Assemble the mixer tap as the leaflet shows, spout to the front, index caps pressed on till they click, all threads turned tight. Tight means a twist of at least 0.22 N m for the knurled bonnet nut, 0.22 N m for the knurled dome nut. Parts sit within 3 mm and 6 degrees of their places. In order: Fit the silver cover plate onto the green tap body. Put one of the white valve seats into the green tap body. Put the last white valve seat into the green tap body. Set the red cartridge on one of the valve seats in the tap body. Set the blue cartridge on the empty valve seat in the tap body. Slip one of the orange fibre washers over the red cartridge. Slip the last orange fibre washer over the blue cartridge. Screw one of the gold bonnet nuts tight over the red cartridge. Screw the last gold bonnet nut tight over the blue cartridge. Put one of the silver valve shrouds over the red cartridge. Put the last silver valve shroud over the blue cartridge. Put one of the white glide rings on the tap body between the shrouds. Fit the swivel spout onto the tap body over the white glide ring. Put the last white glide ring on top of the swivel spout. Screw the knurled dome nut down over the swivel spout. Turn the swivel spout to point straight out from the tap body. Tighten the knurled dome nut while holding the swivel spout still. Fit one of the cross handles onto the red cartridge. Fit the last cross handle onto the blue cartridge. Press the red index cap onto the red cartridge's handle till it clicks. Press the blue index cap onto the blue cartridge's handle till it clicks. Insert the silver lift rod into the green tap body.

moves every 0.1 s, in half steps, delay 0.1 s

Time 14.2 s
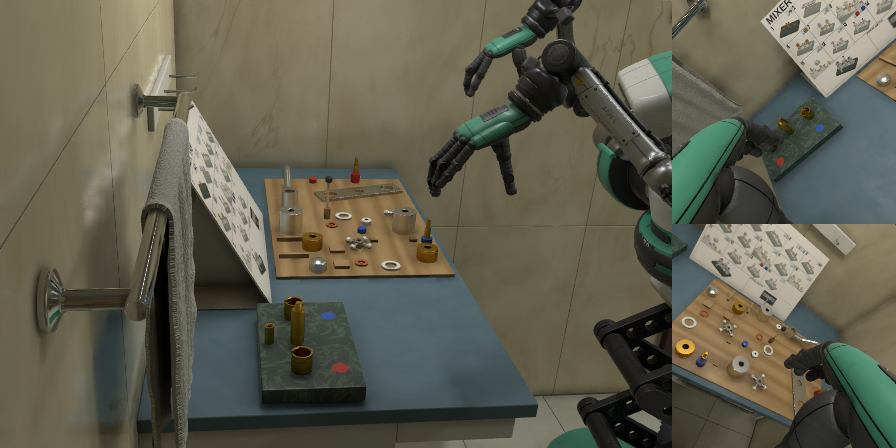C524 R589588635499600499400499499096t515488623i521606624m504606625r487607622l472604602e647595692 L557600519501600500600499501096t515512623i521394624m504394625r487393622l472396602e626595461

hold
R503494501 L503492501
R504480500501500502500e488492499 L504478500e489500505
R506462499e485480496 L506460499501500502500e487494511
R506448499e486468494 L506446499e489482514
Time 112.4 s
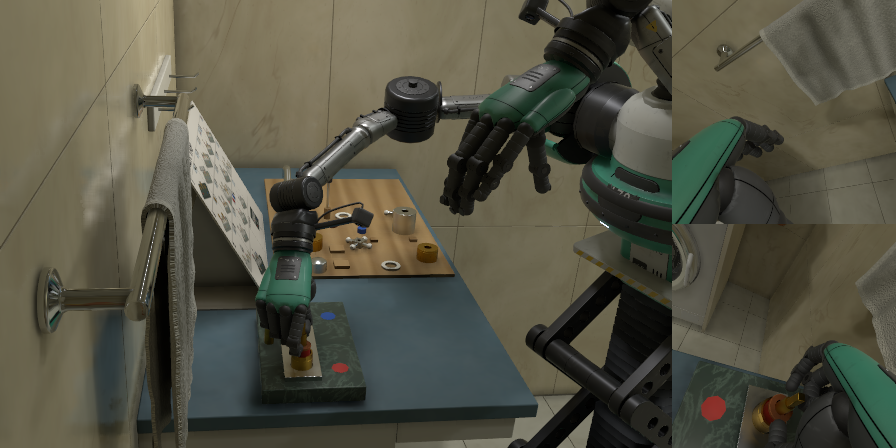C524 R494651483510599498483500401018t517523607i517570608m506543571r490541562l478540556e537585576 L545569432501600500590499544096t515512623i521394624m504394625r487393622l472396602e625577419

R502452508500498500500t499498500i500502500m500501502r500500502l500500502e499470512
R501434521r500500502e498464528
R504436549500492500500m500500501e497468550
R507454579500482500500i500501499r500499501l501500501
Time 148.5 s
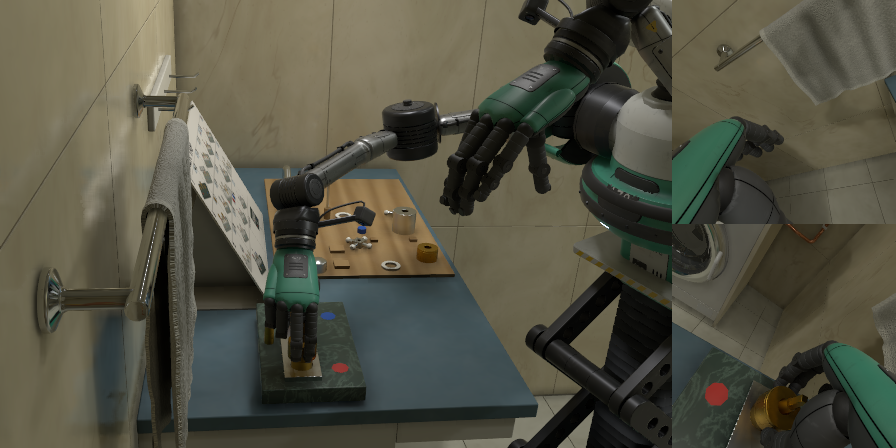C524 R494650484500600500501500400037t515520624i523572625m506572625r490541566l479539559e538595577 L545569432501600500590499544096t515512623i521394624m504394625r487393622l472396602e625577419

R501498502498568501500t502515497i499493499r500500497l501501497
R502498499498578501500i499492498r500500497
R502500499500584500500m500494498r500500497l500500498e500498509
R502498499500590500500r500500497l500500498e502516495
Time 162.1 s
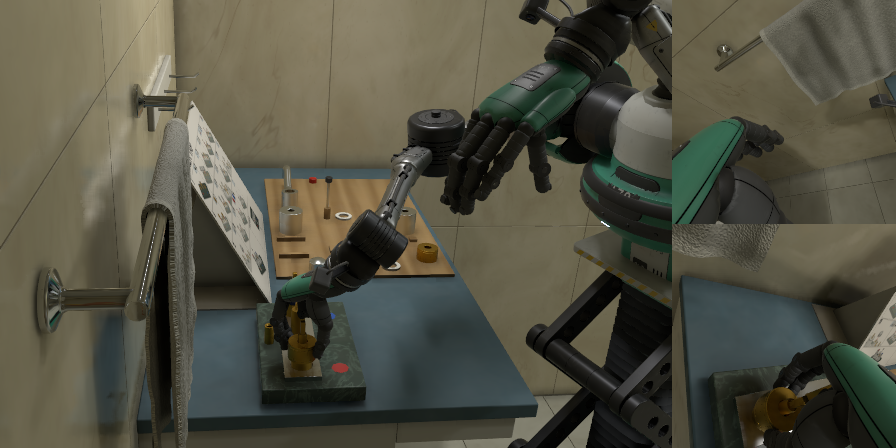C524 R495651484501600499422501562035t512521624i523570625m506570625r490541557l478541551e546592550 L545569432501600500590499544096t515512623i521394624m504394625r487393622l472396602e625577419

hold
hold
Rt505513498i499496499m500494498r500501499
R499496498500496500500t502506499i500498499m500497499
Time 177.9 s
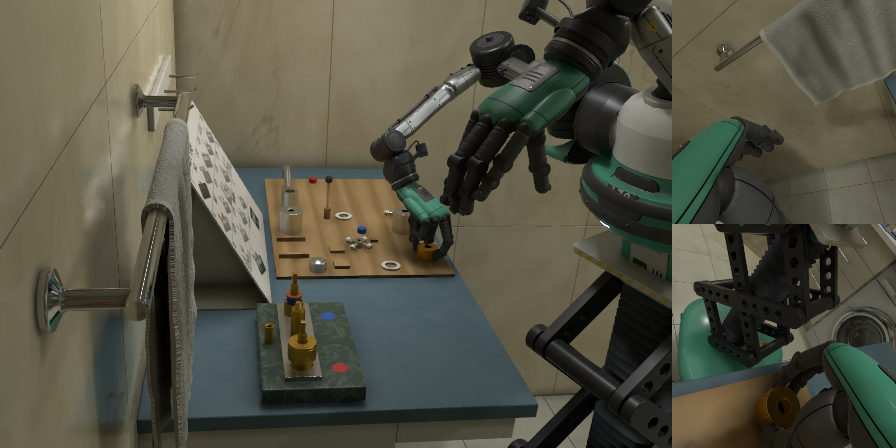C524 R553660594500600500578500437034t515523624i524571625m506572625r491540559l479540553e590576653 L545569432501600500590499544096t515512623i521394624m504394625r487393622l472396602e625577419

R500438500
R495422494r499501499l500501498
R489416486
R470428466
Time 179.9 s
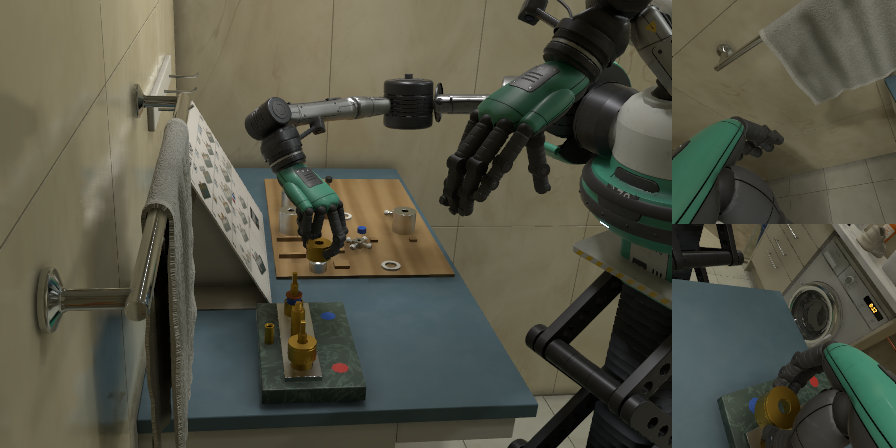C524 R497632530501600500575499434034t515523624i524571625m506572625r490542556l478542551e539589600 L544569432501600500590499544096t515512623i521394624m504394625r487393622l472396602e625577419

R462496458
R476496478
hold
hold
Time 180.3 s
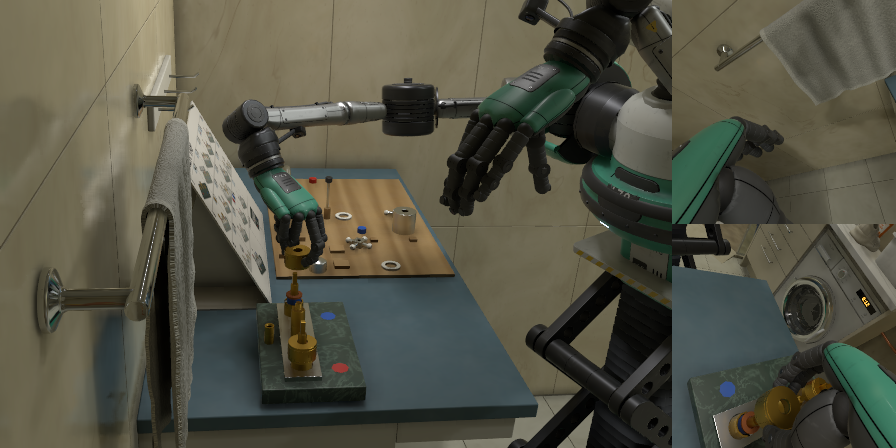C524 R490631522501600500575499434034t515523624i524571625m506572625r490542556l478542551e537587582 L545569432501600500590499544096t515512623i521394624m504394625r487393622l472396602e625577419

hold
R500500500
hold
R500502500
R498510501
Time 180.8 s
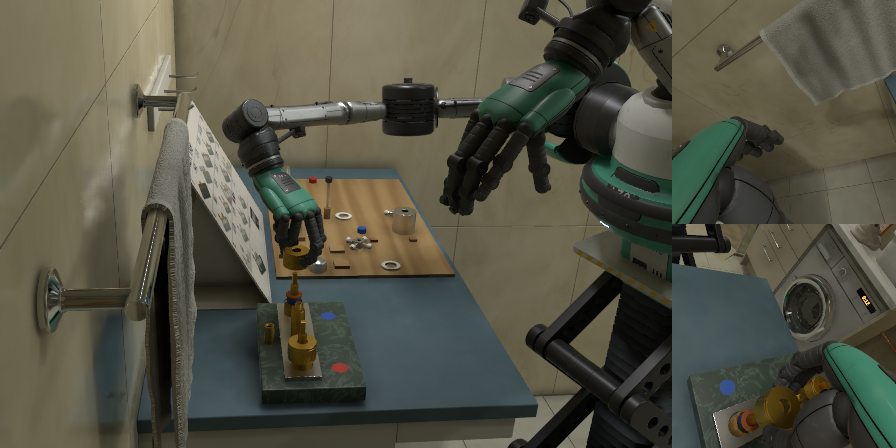C524 R490632522500600500575500434034t515523624i524571625m506572625r490542556l478542551e537587582 L545569432501600500590499544096t515512623i521394624m504394625r487393622l472396602e625577419

R498518501
R500520500
R500520500
R500522500
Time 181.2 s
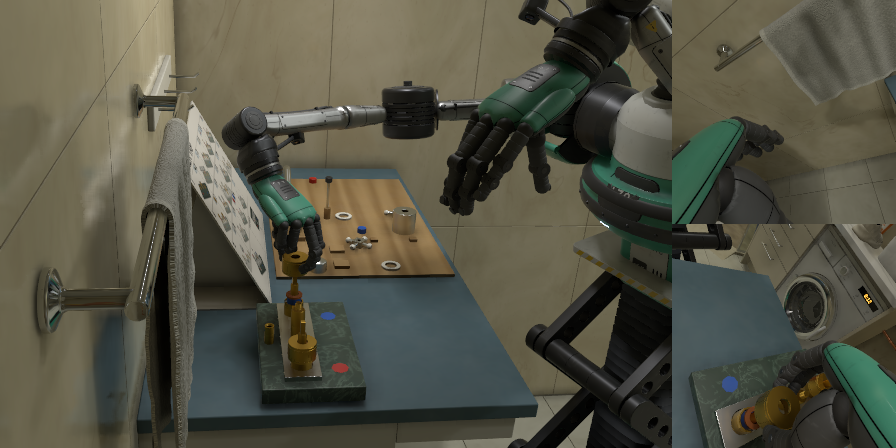C524 R490635522500600500575500434034t515523624i524571625m506572625r490542556l478542551e537588581 L545569432501600500590499544096t515512623i521394624m504394625r487393622l472396602e625577419

R501528502
R501530502
R500530500
R502530499
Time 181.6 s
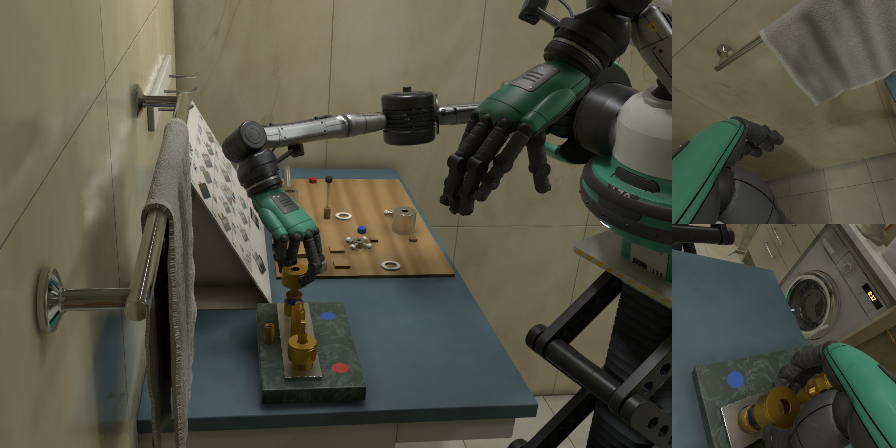C524 R490641522500600500575500434034t515523624i524571625m506572625r490542556l478542551e537591581 L545569432501600500590499544096t515512623i521394624m504394625r487393622l472396602e625577419

R502530499
R500528500
R501524502
R501512502
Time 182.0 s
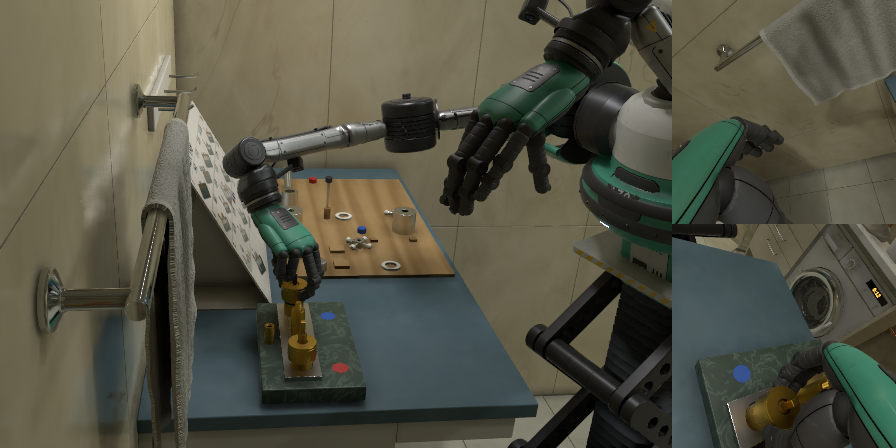C524 R490647522500600500575500434034t515523624i524571625m506572625r490542556l478542551e538594580 L545569432501600500590499544096t515512623i521394624m504394625r487393622l472396602e625577419

R500502500
hold
hold
Rt501520495i498489498r500501499
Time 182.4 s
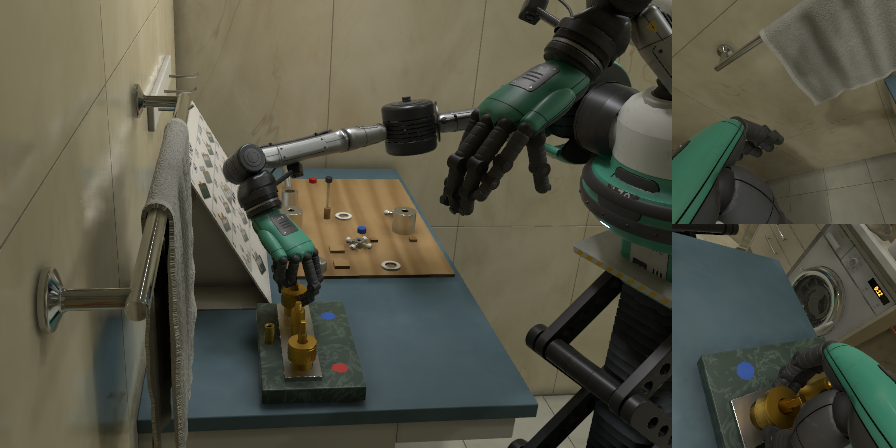C524 R490649522500600500575500434034t515523624i524571625m506572625r490542556l478542551e538595580 L545569432501600500590499544096t515512623i521394624m504394625r487393622l472396602e625577419

R500498500500504500500t500518496i498490498m500491497
R500498500500524500500t500517496i499491498e499498540
R502500499500548500500t501516496i499492498
R501500502501578502500t501516496m499492498
R501500502501600502500t501515497e522500625
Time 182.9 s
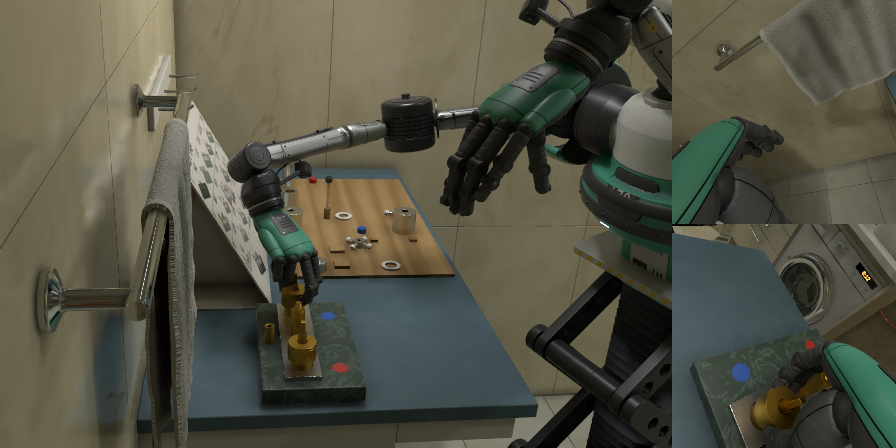C524 R490649522500600500563500422034t514522624i524571625m507572625r490543556l478542550e538595587 L545569432501600500590499544096t515512623i521394624m504394625r487393622l472396602e625577419

R501500502498608501500i499493499m500493498
R501500502498606501500m500493498
R501500502498598501500e521476567
R502500499498590501500
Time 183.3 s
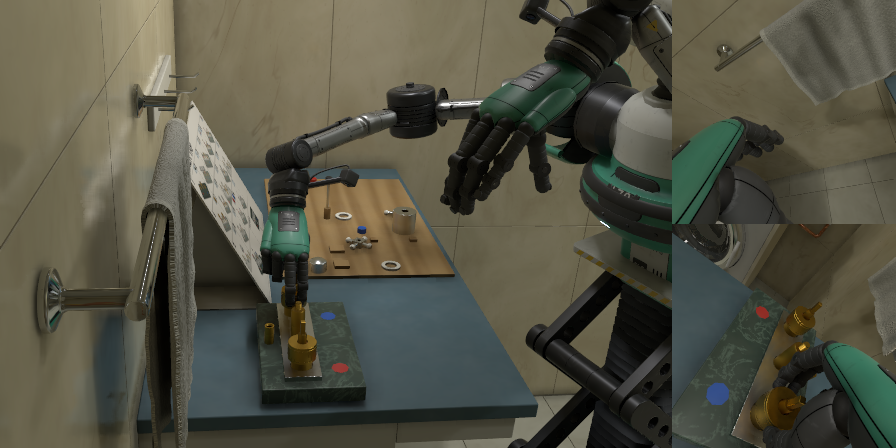C524 R490649522500600501495501400034t514522624i524571625m507573625r490543555l478542550e543594609 L545569432501600500590499544096t515512623i521394624m504394625r487393622l472396602e625577419

R503500501498586501500
R503502501501588502500t503514497
R501502502503590501500
R500500500503596501500
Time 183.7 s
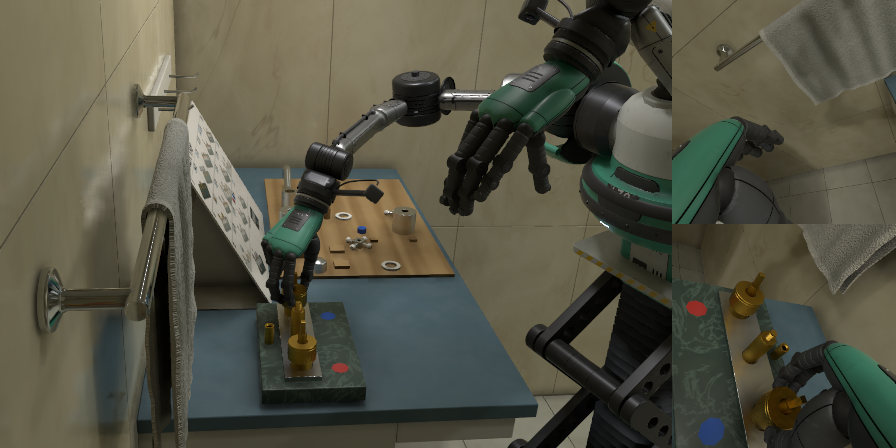C524 R490649522500600500436500423034t513523624i524571625m507573625r490543555l478542550e545590615 L545569432501600500590499544096t515512623i521394624m504394625r487393622l472396602e625577419

R500500500501606502500
R499500503501614502500t503513497
R499500503503616501500
R499500503504614500500i498492498e476512400
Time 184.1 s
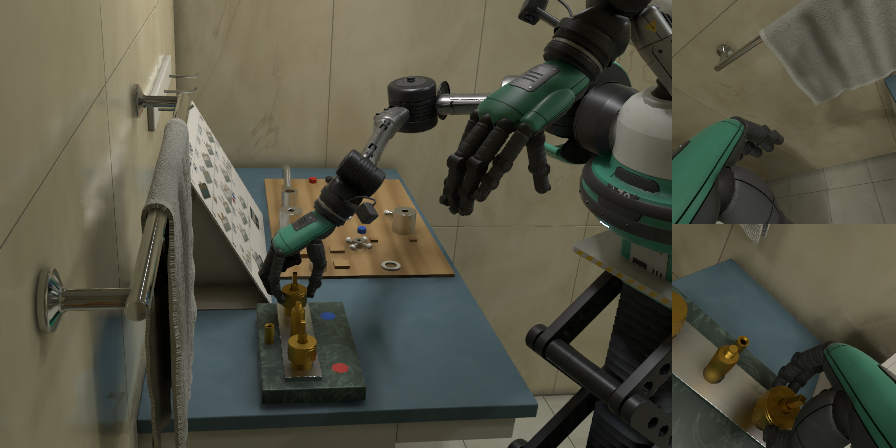C524 R490649522500600499401500486034t515523624i524571626m507573625r490543555l478542550e542592608 L545569432501600500590499544096t515512623i521394624m504394625r487393622l472396602e625577419

R498498501504614500500
R501498502504586500500
R501498502503542501500
R502498504503512501500
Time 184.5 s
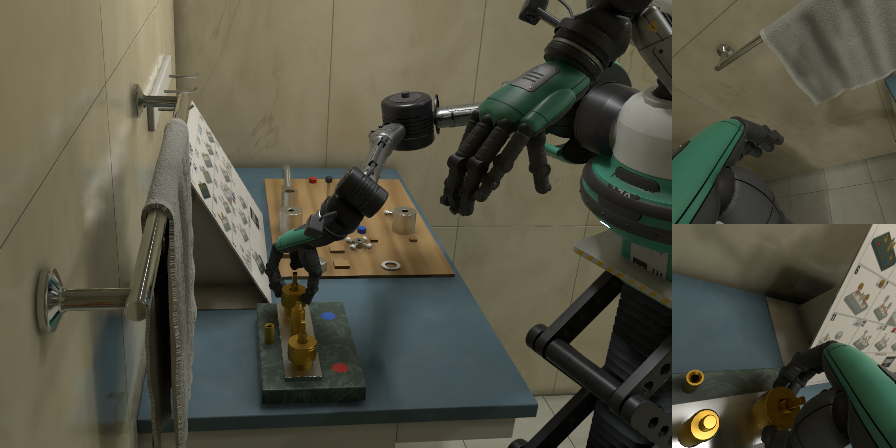C524 R490649522500600499418501557035t516522624i524571625m506572625r490543555l478542550e538595589 L545569432501600500590499544096t515512623i521394624m504394625r487393622l472396602e625577419

hold
Rt501514497i499494499m500494499
R501498502t500507499i500497500m500497500
R501498502500498500500t499500500i500499500m500500499
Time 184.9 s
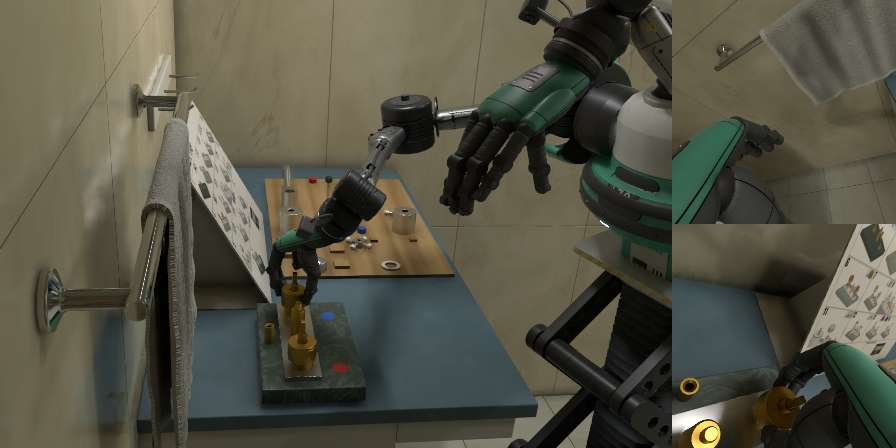C524 R490649522500600500421500561035t516522624i524571625m507572625r490543555l478542550e538595587 L545569432501600500590499544096t515512623i521394624m504394625r487393622l472396602e625577419

R501500502500492500500t500499500i500501500m500501500
R501502502500482500500t500498500i500501500m500502500
R501502502500456500500t499498500i500502500m500502500e501490539
R500502500499424498500t499497500i500503500m500504500
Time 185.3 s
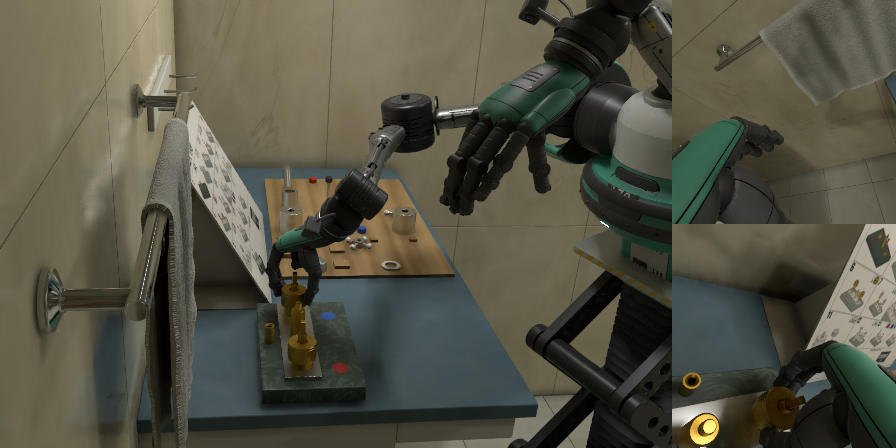C524 R490650522500600500415500553039t516519624i524573626m507574625r490543555l478542550e538595589 L545569432501600500590499544096t515512623i521394624m504394625r487393622l472396602e625577419

R501500502499402498500m500502500
R503498501499394498500i500502500r500499504l500499503e520484588
R503498501499394498500
R502498499497394499500i500501500m500501500r500498507l501498506
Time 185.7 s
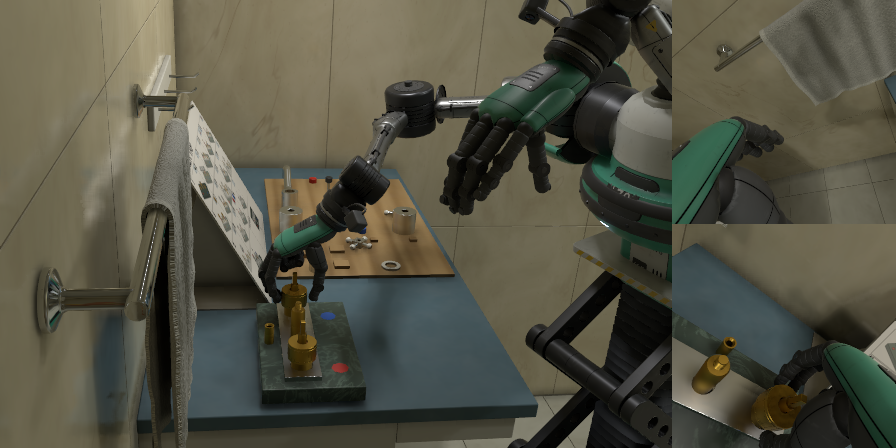C524 R490650522501600501401501487044t516517624i524576626m507576625r490542558l478541552e541593604 L545569432501600500590499544096t515512623i521394624m504394625r487393622l472396602e625577419

R502500499497398499500r500499504l500499503
R500498500497406499500r500500504e511484532
R498498501496412500500r500500502l500500502
R496496502496414500500r500500502
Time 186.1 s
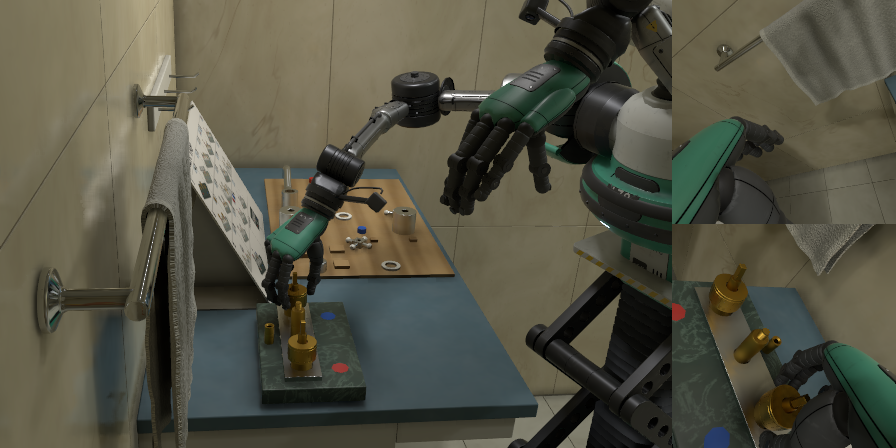C524 R490650522500600501433501426045t516517624i524577626m507577625r490541563l478540556e544590614 L545569432501600500590499544096t515512623i521394624m504394625r487393622l472396602e625577419

R497496499497416499500r500500502
R499498498499412498500r500500502l500500502
R499498498499406498500
R497498499497398499500e479518424
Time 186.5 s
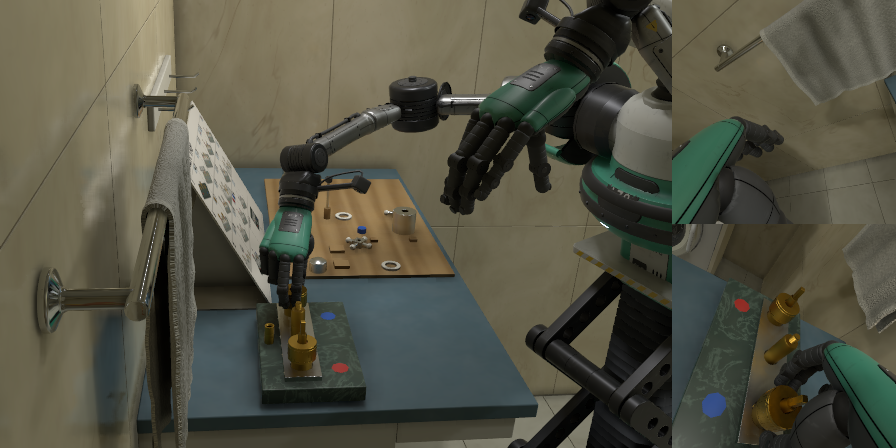C524 R490650522500600501489501401045t516517624i524577626m507577625r490541566l478540559e543592612 L545569432501600500590499544096t515512623i521394624m504394625r487393622l472396602e625577419

R497498499498396501500t499501500i500499500l501499501
R499498498498408501500t499505500i500494500m500495500
R502498499500430500500
R500498500502456499500t500505500i500495500m500495500
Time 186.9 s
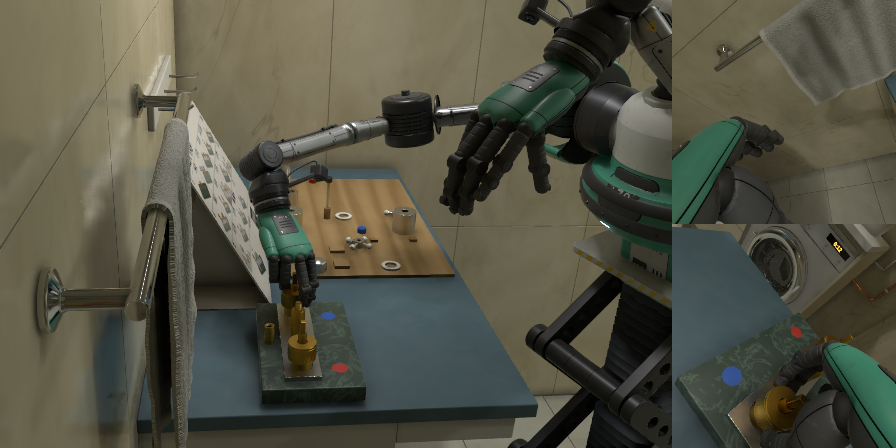C524 R490650522500600499554499416040t515519624i524573626m507575625r490541566l479539560e539595594 L545569432501600500590499544096t515512623i521394624m504394625r487393622l472396602e625577419

R500498500502480499500t500501500i500498500m499500500
R501500502503508501500t500506499i499495499m500498499r500500499l500500499
R501500502503534501500t500512497i499493498m500496498r500500497l500500497e504496549
R501500502500566500500t501515497i499492498m500494498l501500497
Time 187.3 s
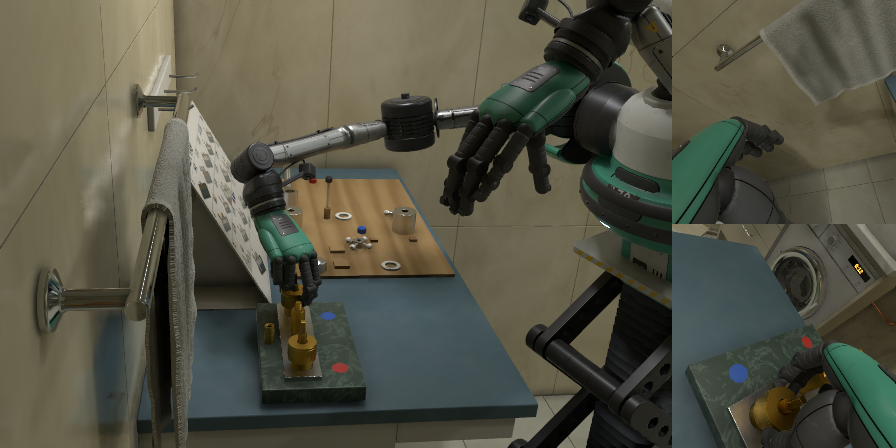C524 R490650522500600500560500420036t514521624i524572626m506572625r490541566l479539559e538595587 L545569432501600500590499544096t515512623i521394624m504394625r487393622l472396602e625577419

R501500502500592500500r500500497
R501500502498604501500i499491498m500494499r500500497l501501497e525486603
R503500501498602501500t503514497
R503500501498596501500r500500497l500500498
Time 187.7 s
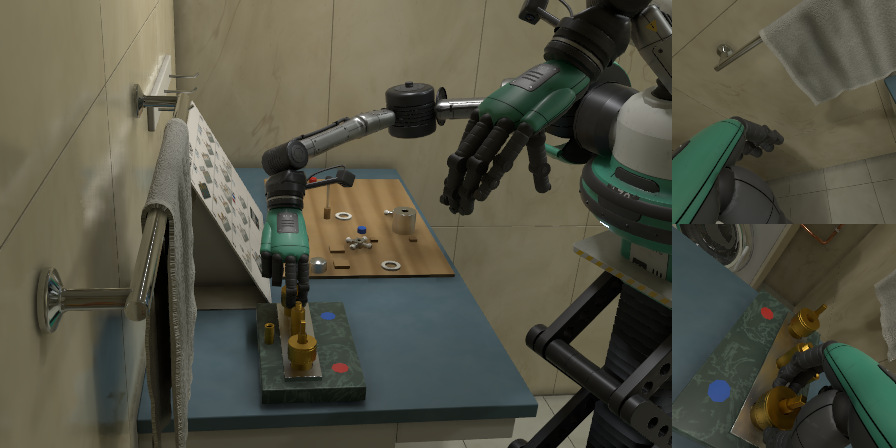C524 R490650522500600501500501400035t514522624i525571625m506572625r490541562l479539555e541594606 L545569432501600500590499544096t515512623i521394624m504394625r487393622l472396602e625577419

R503500501498590501500r500500497l500500498
R503500501500586500500
R503500501500584500500i498491498r500501497l500501498
R503500501501588502500
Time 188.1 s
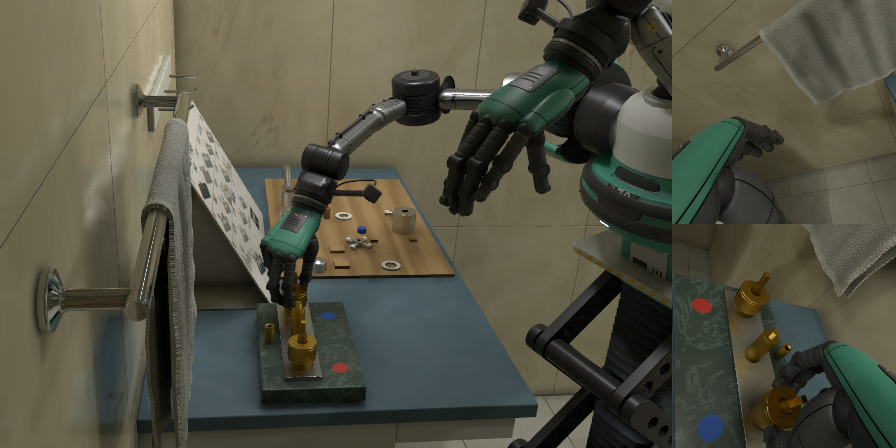C524 R490650522501600500441500419034t514522624i525572625m506572625r491540559l479540553e545589615 L544569432501600500590499544096t515512623i521394624m504394625r487393622l472396602e625577419

R502500499501592502500
R502500499503600501500t504513497i498490498m499493498r499501499l500501499
R500498500503608501500
R500498500503614501500e473508417
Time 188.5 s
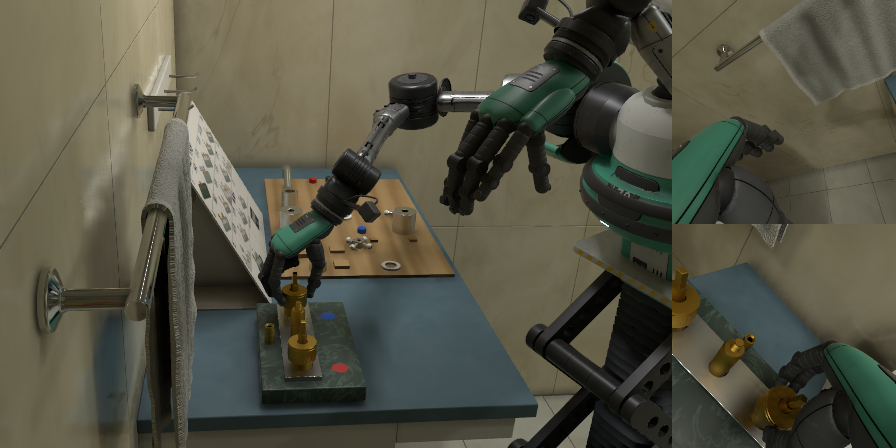C524 R490650522501600500403501474034t515523624i524572625m506572625r490542557l479541551e543590611 L545569432501600500590499544096t515512623i521394624m504394625r487393622l472396602e625577419

R500498500501614502500
R500498500504614503500
R500496500503608501500t500514497r500501499l500501500e491514398
R500496500503570501500
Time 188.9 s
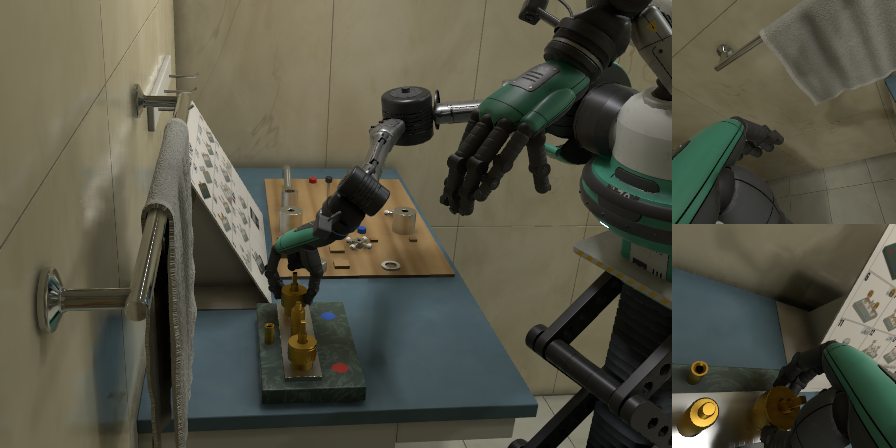C524 R490650522500600499415501552034t516522624i524572625m505571625r490542556l478541551e538593593 L545569432501600500590499544096t515512623i521394624m504394625r487393622l472396602e625577419

hold
hold
hold
hold
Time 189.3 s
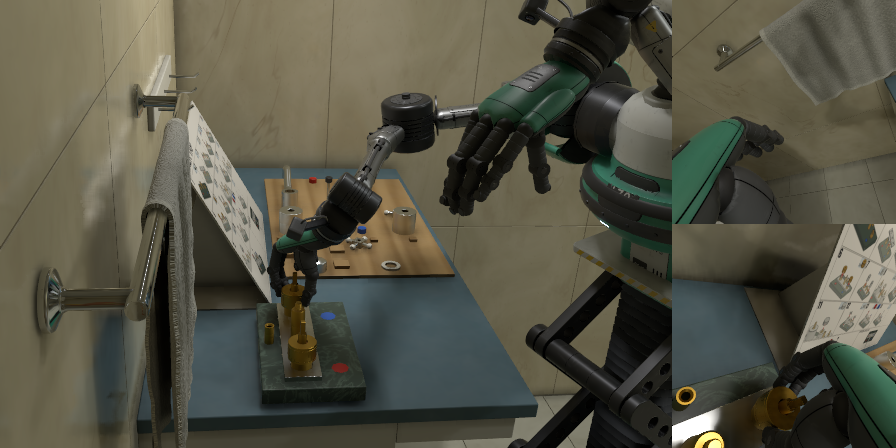C524 R490650522500600500427500569034t515521624i524571625m505571625r490543556l478542551e538594585 L545569432501600500590499544096t515512623i521394624m504394625r487393622l472396602e625577419

Rt501511498i499493499m500496499
R501496502500498500500t500504500i500498500m500499500
R501498502500488500500t500499500i500501500m500501500
R503500501500474500500t500499500i500501500m500501500
R503500501500442500500t500499500i500502500m500502500
R502500499500410500500t500498500i500502500m500503500e507482583
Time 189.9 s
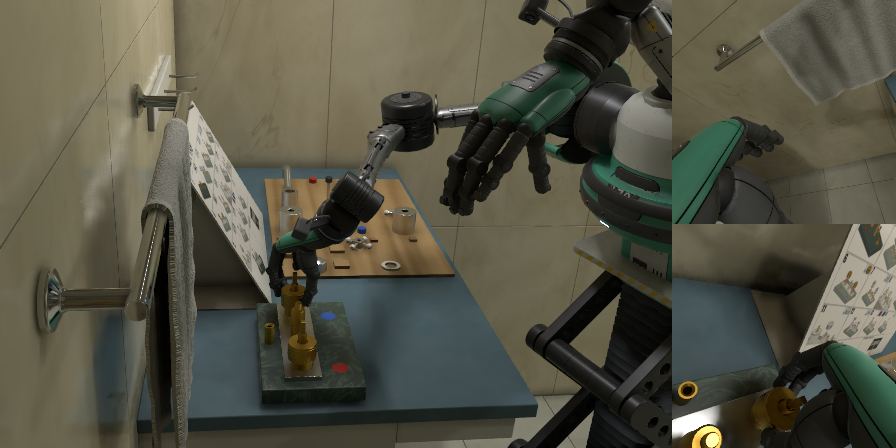C524 R490650522500600500421500562038t515519624i524573626m505572625r490543556l478542551e538594587 L545569432501600500590499544096t515512623i521394624m504394625r487393622l472396602e625577419

R503500501499394498500t500497500i500503500m500503500
R503500501499392498500i500503500r500500501
R503500501499390498500r500498503l500500503
R502500499497392499500m501501500r500498506l501498505e524488568
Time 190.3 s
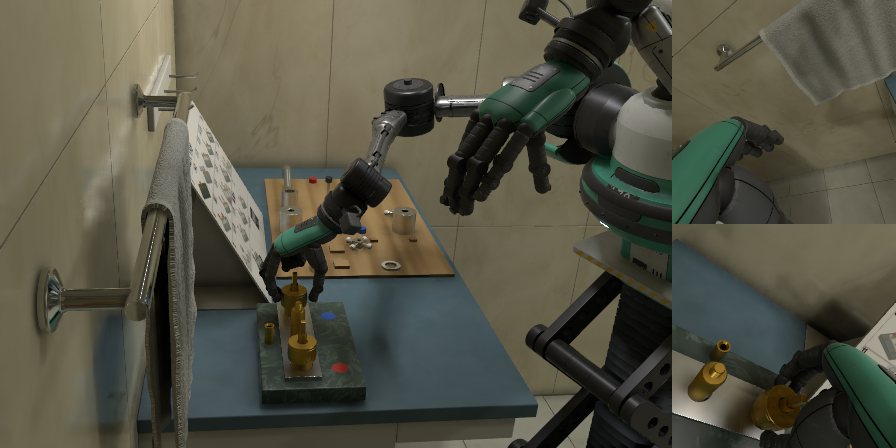C524 R490650522500600501400500497044t515517624i524576626m505576625r490543556l478542551e540591604 L545569432501600500590499544096t515512623i521394624m504394625r487393622l472396602e625577419

R500498500497398499500r500499504l501497506
R498498501497404499500l501498503
R498500501497410499500r500500502l500499503
R498498501497414499500
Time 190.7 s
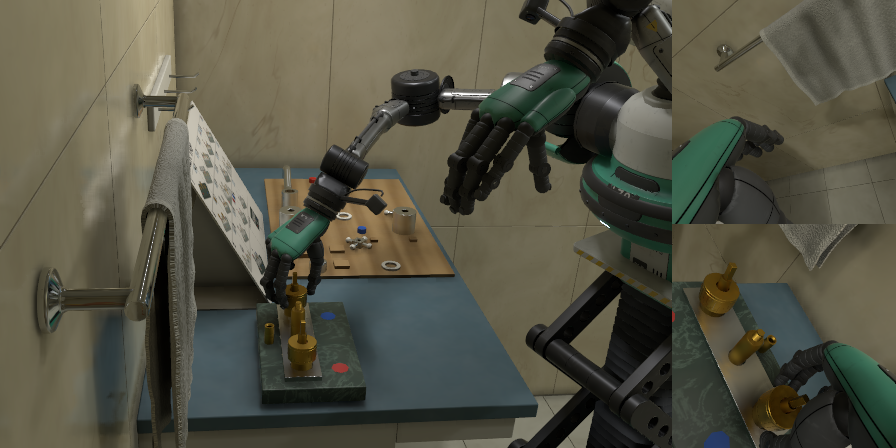C524 R490650522500600502428501430045t515517624i524577626m506576625r490541561l479539557e544589614 L545569432501600500590499544096t515512623i521394624m504394625r487393622l472396602e625577419

R498498501497416499500r500500502
R500498500496412497500r500500502
R499500498498408496500r500500502l501500501
R499498498499400498500r500500502
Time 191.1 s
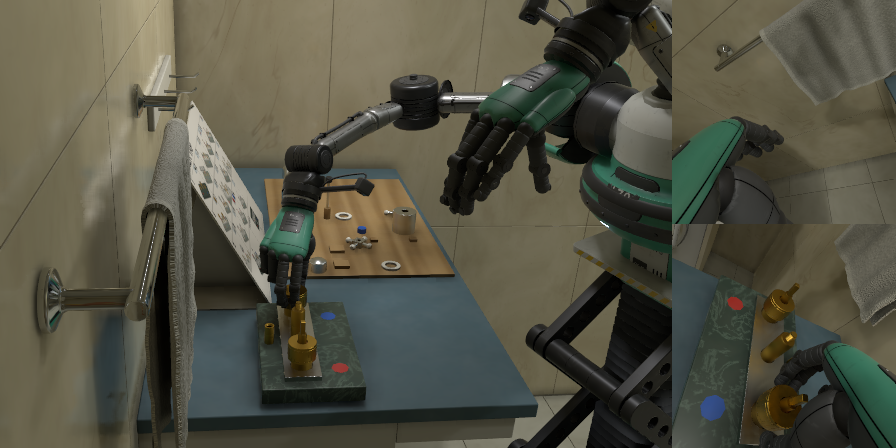C524 R490650522500600501482501402045t515516624i524577626m506576625r490541564l478539559e543592612 L545569432501600500590499544096t515512623i521394624m504394625r487393622l472396602e625577419

R499498498500396500500t500501500i500498500m500499500e474508399
R499498498499408498500t500505500i500494500m500495500
R499498498499432498500
R500498500500458500500t500505500i500495500m500495500
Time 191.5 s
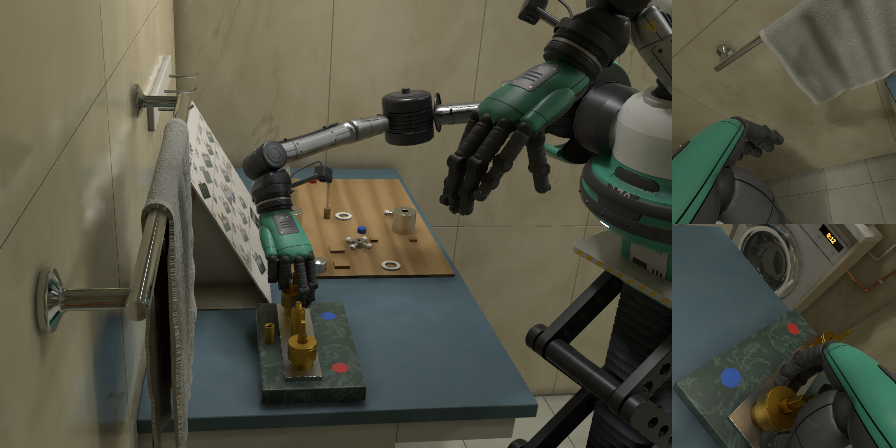C524 R490650522500600500550500413042t515518624i524574626m506575625r490541566l479539560e539594593 L545569432501600500590499544096t515512623i521394624m504394625r487393622l472396602e625577419

R501500502501480502500t500502500i500498500m500499500
R501500502503510501500t500507499i499496499m500498499r500500499l500500499
R501500502502538499500t500513497i499493498m500496498r500500497l500500497
R501500502502570499500t501515497i499492498m500495498l501500497e511496588
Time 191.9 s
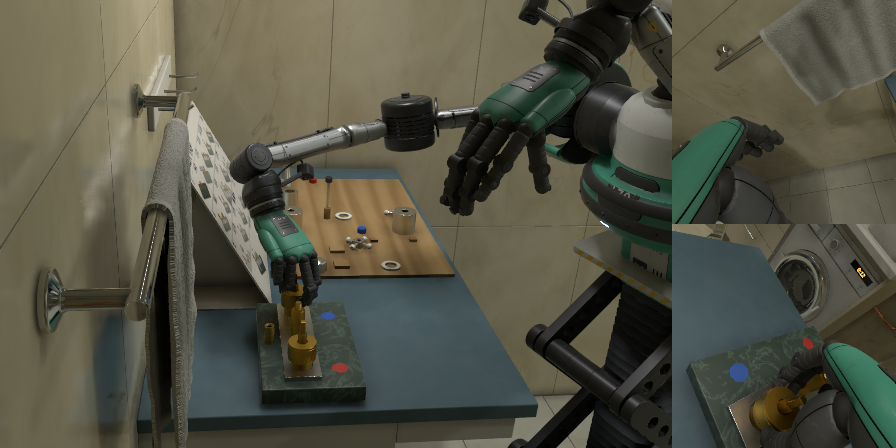C524 R490650522500600499562500422037t515520625i524572626m506572625r490541566l479539560e538595587 L545569432501600500590499544096t515512623i521394624m504394625r487393622l472396602e625577419

R501500502501594502500t502515497i499491498m500493498r500500497
R503500501499604503500r500500497l501501497
R503500501498600501500
R503500501498594501500r500500497l500500498e519474558
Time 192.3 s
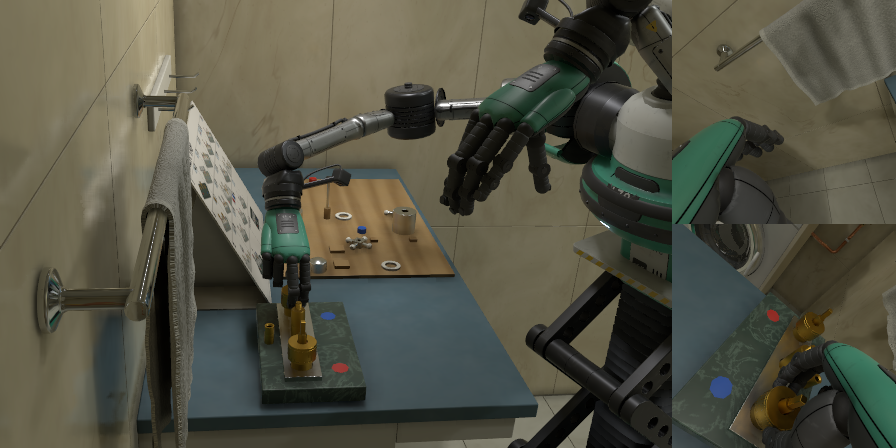C524 R490650522500600501508501400035t514521624i524571625m507571625r490541562l479539556e541593606 L545569432501600500590499544096t515512623i521394624m504394625r487393622l472396602e625577419

R503500501498590501500r500501497l500500498
R503500501500586500500
R503500501500586500500
R503500501501588502500t504514497r500501498l500501498
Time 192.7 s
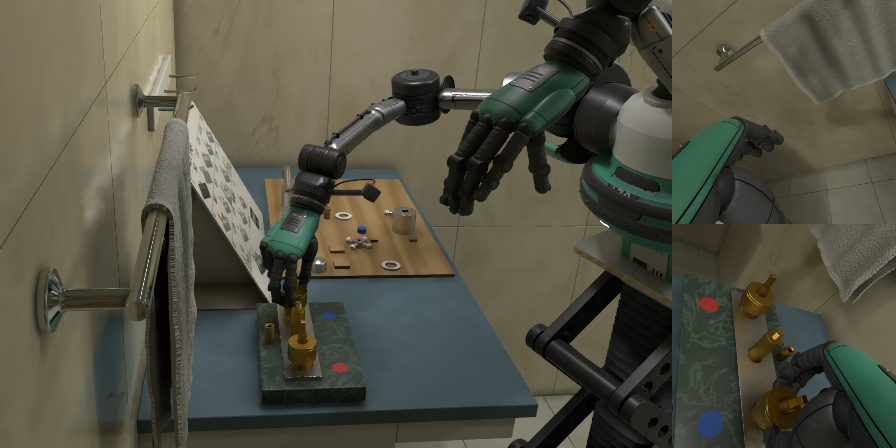C524 R490650522500600500446500416035t514521624i524571625m507572625r490541558l479540553e544589615 L545569432501600500590499544096t515512623i521394624m504394625r487393622l472396602e625577419

R503500501501592502500
R502500499501600502500
R500500500503608501500r499501499l500501499
R500498500503614501500e474510415
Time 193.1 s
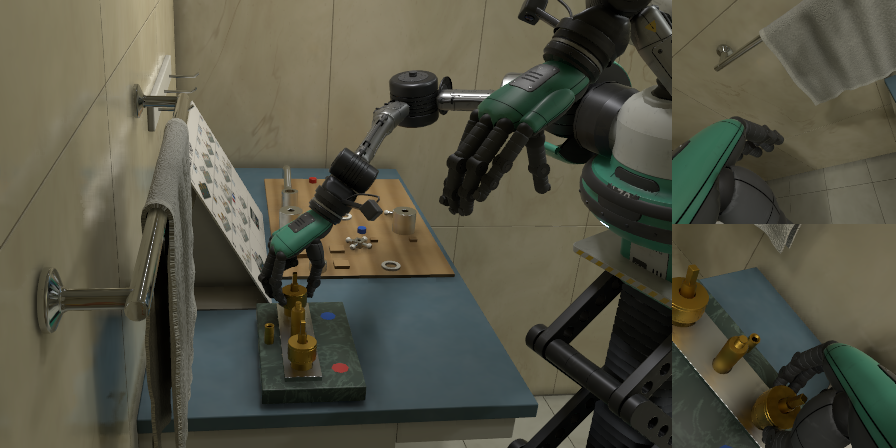C524 R490650522500600499406500467035t515522624i524572625m507572625r490542556l479541551e543590611 L545569432501600500590499544096t515512623i521394624m504394625r487393622l472396602e625577419

R500498500503614501500
R500498500503614501500
R500498500503604501500e490512401
R500496500503566501500
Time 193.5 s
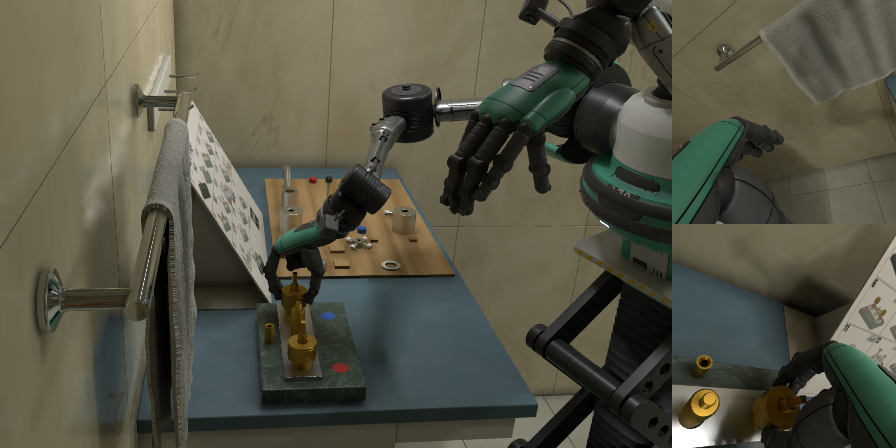C524 R490650522501600499411501545035t516521624i524571625m507571625r490543556l478542551e538593593 L545569432501600500590499544096t515512623i521394624m504394625r487393622l472396602e625577419

hold
hold
hold
hold
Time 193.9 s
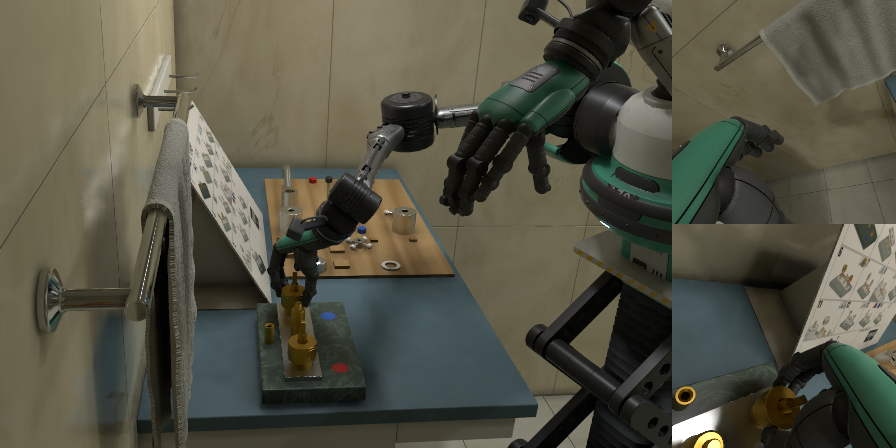C524 R490650522500600500427501569035t515521624i524571625m507571625r490543556l478542551e538593585 L545569432501600500590499544096t515512623i521394624m504394625r487393622l472396602e625577419

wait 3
Rt502511498i499494499m500496499
R500496500500496500500t500503500i500498500m500499500
R500496500500488500500t500499500i500501500m500501500
R500498500500474500500t500499500i500501500m500501500
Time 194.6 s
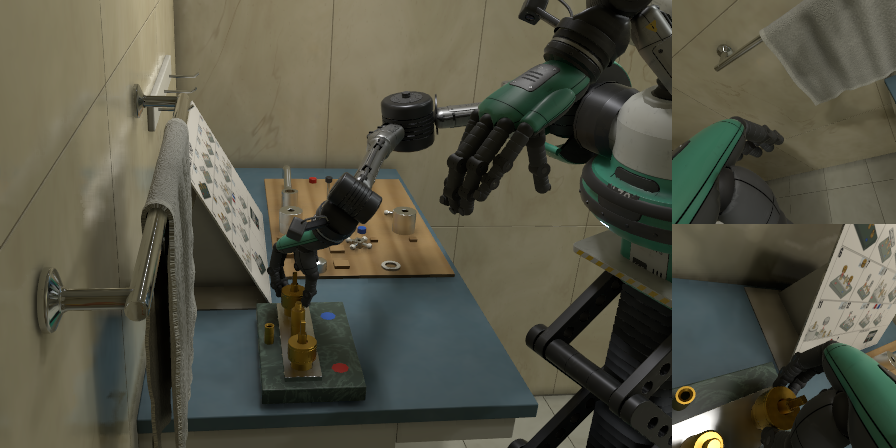C524 R490650522500600500427500568036t516520624i524571626m507571625r490543556l478542551e538593585 L545569432501600500590499544096t515512623i521394624m504394625r487393622l472396602e625577419

R501500502500442500500t500499500i500502500m500502500
R503500501500410500500t500498500i500503500m500503500
R503500501499394498500t500497500i500503500m500503500e515484595
R503500501499392498500t500498500i500503500r500499502l500499501
